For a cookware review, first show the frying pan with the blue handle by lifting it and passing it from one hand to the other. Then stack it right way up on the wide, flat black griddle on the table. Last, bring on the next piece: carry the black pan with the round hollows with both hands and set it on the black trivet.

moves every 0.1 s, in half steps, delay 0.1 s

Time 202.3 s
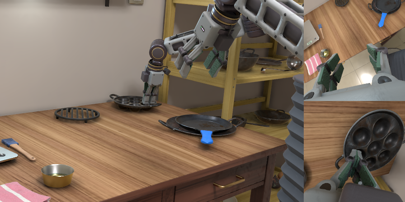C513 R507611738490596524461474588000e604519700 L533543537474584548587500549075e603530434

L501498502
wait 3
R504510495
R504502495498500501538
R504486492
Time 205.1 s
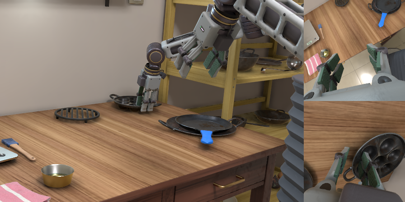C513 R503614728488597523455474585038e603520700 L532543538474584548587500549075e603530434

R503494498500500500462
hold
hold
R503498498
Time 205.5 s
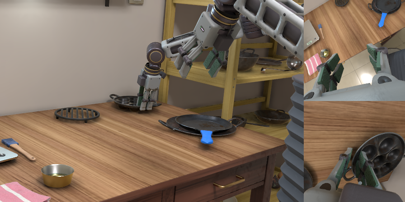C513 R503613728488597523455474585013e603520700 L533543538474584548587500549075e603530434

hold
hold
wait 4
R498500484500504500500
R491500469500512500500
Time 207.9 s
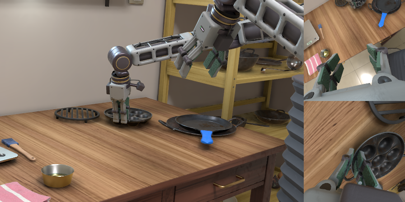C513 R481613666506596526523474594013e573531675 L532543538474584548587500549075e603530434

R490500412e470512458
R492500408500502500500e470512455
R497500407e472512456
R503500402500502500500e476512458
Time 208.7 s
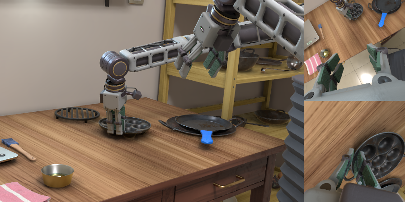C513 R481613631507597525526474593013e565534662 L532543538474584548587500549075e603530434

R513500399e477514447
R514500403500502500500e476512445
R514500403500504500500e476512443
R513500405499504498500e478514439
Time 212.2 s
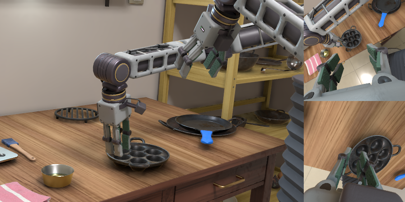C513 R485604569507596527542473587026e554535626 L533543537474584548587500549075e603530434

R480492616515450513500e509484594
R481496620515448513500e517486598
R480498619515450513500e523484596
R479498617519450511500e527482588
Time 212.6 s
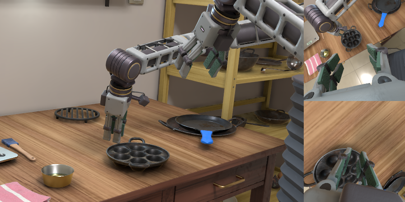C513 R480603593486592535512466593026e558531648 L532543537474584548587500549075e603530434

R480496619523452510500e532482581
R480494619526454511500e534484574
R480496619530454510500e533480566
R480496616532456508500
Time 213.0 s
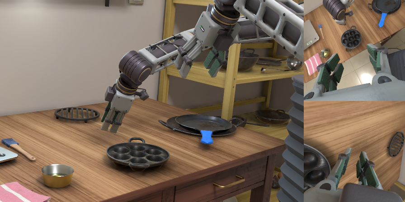C513 R476603619465584542483450585026e565527666 L532543537474584548587500549075e603530434

R480492616533456507500
R480494616535458509500
R482498612532460508500
R485504605528464506500
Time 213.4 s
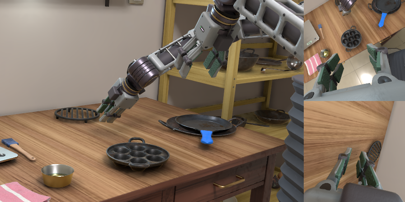C513 R471603644446570546462431561026e575524679 L532543538474584548587500549075e603530434

R485510595523472507500e532496531
R487520585521480504500e518498517
R488524577518484504500
R489524571515488503500
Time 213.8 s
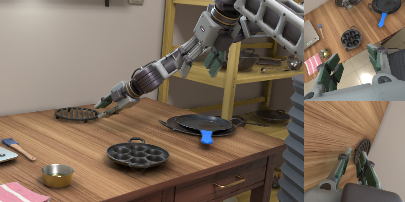C513 R467607664435560546455421541026e581524685 L533543538474584548587500549075e603530434

R493524566512490503500
R495516546510492503500
R499510531507494502500
R500502513
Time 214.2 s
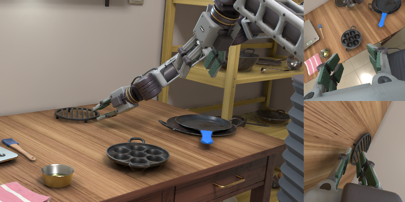C513 R465612676430555546454417530026e582525686 L532543538474584548587500549075e603530434

hold
R503494498
hold
R503496500
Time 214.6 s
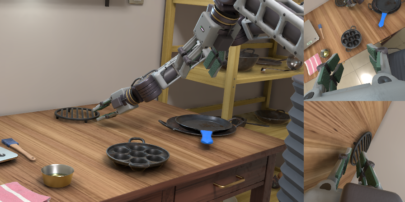C513 R465612677430555545454416529026e583526686 L532543537474584548587500549075e603530434

R498502504
R495510509
R492518516
R487524520
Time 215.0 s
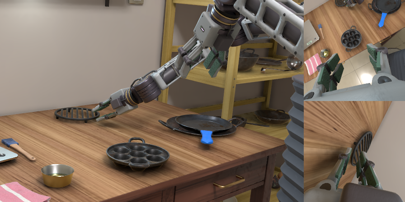C513 R463614679430554546454416530026e582527685 L532543538474584548587500549075e603530434

R486522518
R485514514
R485512514
R484510515
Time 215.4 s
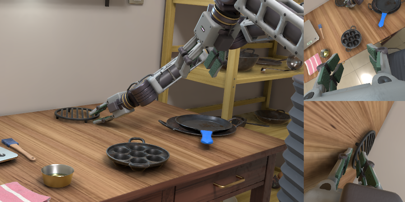C513 R460618682429554546454416530024e579529682 L533543537474584548587500549075e603530434

R487506513
R492504509
R495502504500500500474
hold
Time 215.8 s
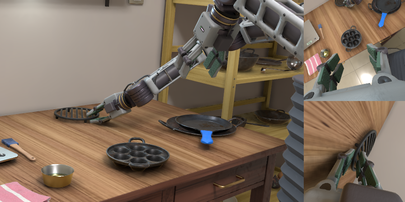C513 R458619684430555546454416530023e578530681 L532543538474584548587500549075e603530434

R500500503
hold
hold
hold
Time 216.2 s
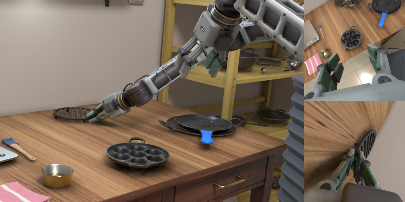C513 R457618684429554546455416529009e578530681 L533543537474584548587500549075e603530434

hold
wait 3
R506500498502500503500
R508496497506500508500
R512490493511500514500e496504495
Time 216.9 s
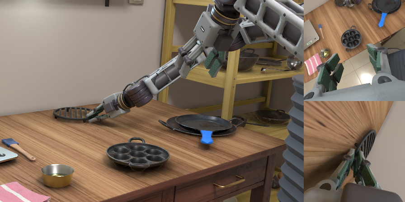C513 R457619684428551547457414528009e578531681 L532543538474584548587500549075e603530434

R519482485513500520500
R531476474513500520500
R540478464509500515500
R552484453506500511500
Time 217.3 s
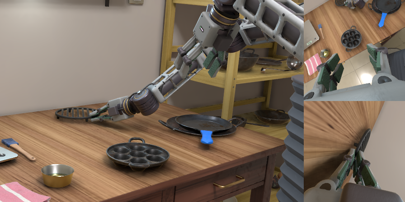C513 R462616681423538551468407520007e580531682 L532543538474584548587500549075e603530434

R560490447
R563494444
R565494443
R566496442
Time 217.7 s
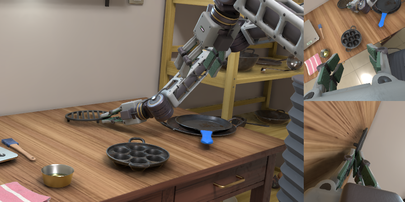C513 R474615670422535551471406519007e584531686 L532543538474584548587500549075e603530434

R566496442e501500502
R565496440e499500498
R565494440e499502498
R566496442
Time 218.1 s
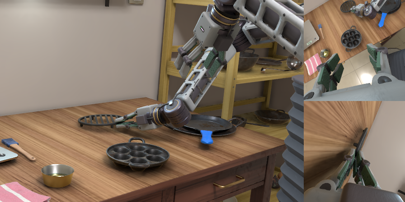C513 R488615658422534552471406518007e585531686 L532543538474584548587500549075e603530434

R566496442
R565496440
R563496441
R562500443497498500500
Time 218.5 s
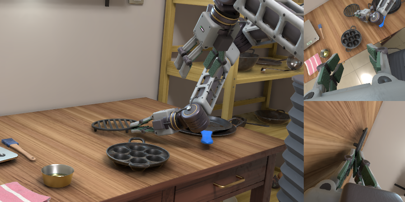C513 R502615646422534552471406518007e585533686 L532543538474584548587500549075e603530434

R557502449495500496500
R545510460491500489500
R531516471488500481500e497496500
R518516484487498483500e500490503
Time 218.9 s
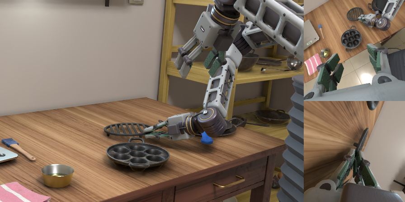C513 R513617636423539551467408521007e584535684 L533543537474584548587500549075e603530434

R508510491489500486520
R505504496
R503500498496500495500
hold
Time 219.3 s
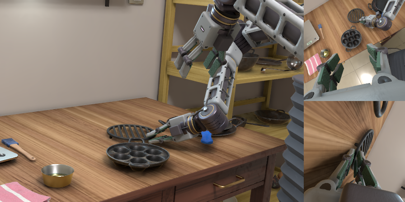C513 R514618635426547549461412525023e584534685 L533543538474584548587500549075e603530434

hold
R504500499
hold
hold
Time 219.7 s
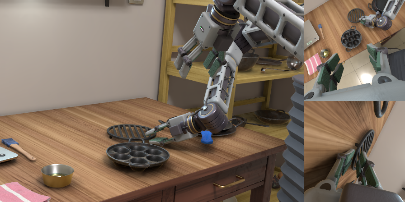C513 R514619635427548548460412526025e585534685 L532543538474584548587500549075e603530434

R506498498 L499510498500508510463
R509494495 L493528500499516521500
R515486491 L486554501496528538500
R522478486500498500500 L478572501496540551500
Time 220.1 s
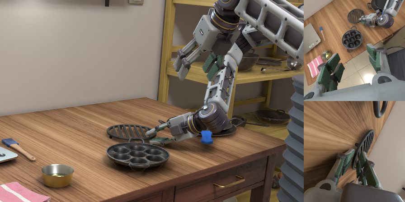C513 R515618634427548548459413526026e585534685 L531547538469581549591510541059e606534432

R521470484501494502500 L476584501495546556500
R519464483502486503503 L476584501495546559500
R509468483506472505500 L476588501492544564500
R498476484511458504500 L476590501487540568500
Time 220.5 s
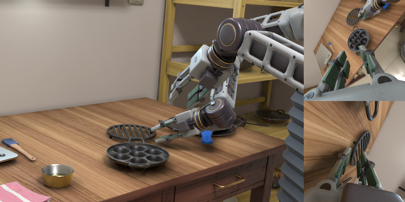C513 R519612631423547542458412522031e588531689 L525566538456568559587549509038e616544429

R489482486513450507500 L474592502484538571500
R487486487513444507500 L471596502483536573500
R486486485513442507500 L474592502484532571500
R488486484513440507500 L476590501484528565500
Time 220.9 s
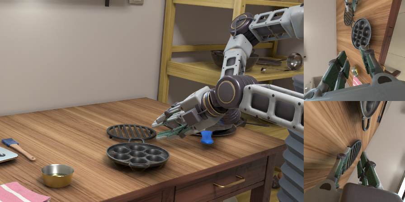C513 R517610628410541515459409498031e597525696 L519586539443549566551584481038e622551429

R488486484515440509500 L477584503487520555500
R489488486515442509500 L478578501488514544500
R489488486513444507500 L484560499490508530500
R490488487512446506500 L489538499495504519500
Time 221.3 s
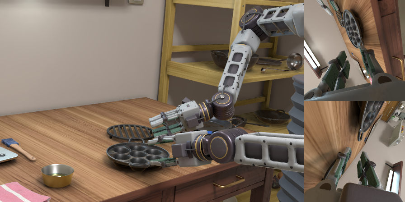C513 R514607624409535480471408474031e607520701 L514604540438533571513594468038e619554433

R493490490511456504500 L497520500497502510500
R495492494508468504500
R498494497504484502500
hold
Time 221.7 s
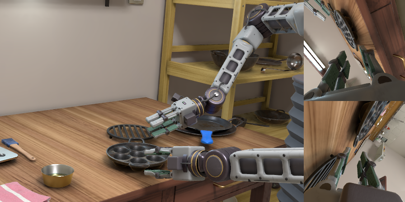C513 R512606623416534457483410461031e610518702 L513608540436531571507594466038e618555434

R502496499500498500500
hold
R502496499
hold
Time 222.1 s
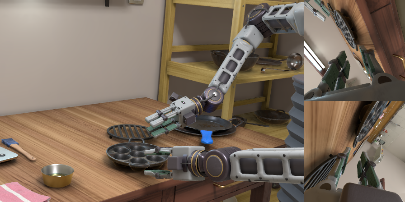C513 R512606623417535456484410460031e610518703 L513608540436531571507594466038e618555434

R496500495 L500500503
R491508492 L495506506
R483516488 L488512514
R473522485e455514481 L480518520
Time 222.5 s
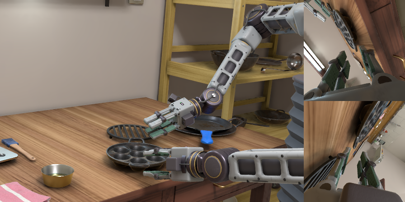C513 R510607622417534456484410460031e608519702 L512609541436531571507594466038e617555435

R469522483e453516478 L478520524
R468516482 L478518524
R474514482500500500500 L480512523
R474510482 L481508522
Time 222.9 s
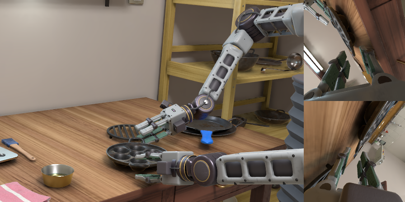C513 R503613618417534455484410461031e599523697 L506614547436531571507594466038e610556442

R475508484 L483506521
R476506485 L485504519
R481504489 L490502513
R488502491 L496502508
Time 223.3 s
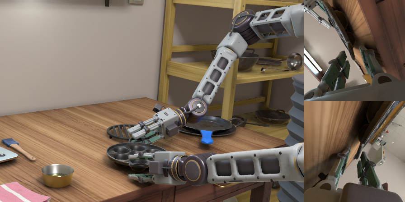C513 R497615615417534456484409461031e594525694 L502616551436531571507594466038e606556447

L500500503
hold
hold
R502498499500500500469 L501498502500500500462
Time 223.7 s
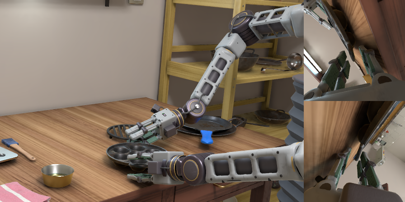C513 R496615614417534456484410461030e593525694 L502616551436531571507594466038e606556448

hold
hold
R503502500
hold
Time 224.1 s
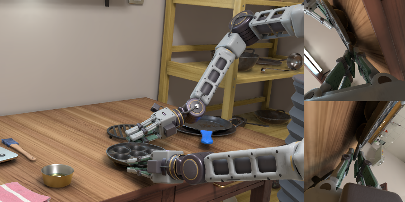C513 R496614614417532455486409461013e593526693 L502615552436530571506594466009e605556448

L504502495499498498500
hold
hold
hold
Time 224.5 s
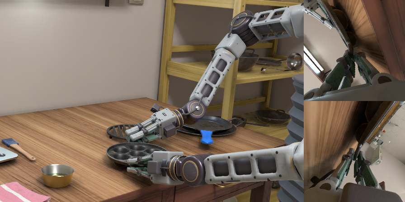C513 R496614614417530454488408462012e593526693 L502615552436528572505594467008e605556448

hold
R503496500502502493500 L503492498498498497500
R502482499500500497500 L502482499499500498500
R502464499 L500464500
R498448501 L500448503
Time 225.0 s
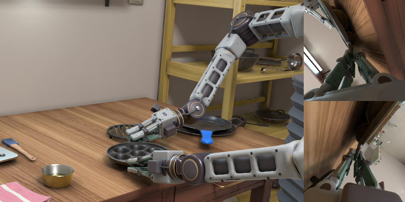C513 R496613613417529452490408462009e595525694 L502614552438530572509594468008e604553447

R499438508 L502438509
R499438518 L500440520
R496442538502506496500 L496442538
R494440555 L494444555
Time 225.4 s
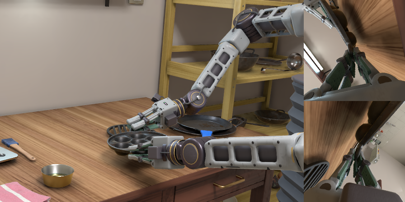C513 R496602616417529452490408462009e601520699 L502604555438531572510594468008e606555447

R491446567 L493450566497500510500
R492456572 L492458572
R492470579501508494500 L491468577496502511500
R493482583 L492480582
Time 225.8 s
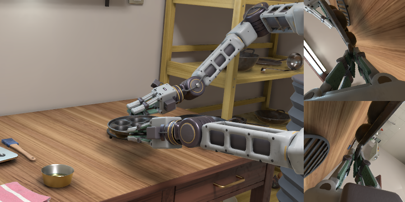C513 R495594631417528452490408462009e611515703 L499596569438530572509594468008e605563458

R492492584 L493490586
R491498590 L493496589497502510500
R491498590504508495500 L493498589e475506582
R491498590 L494498588e475500582
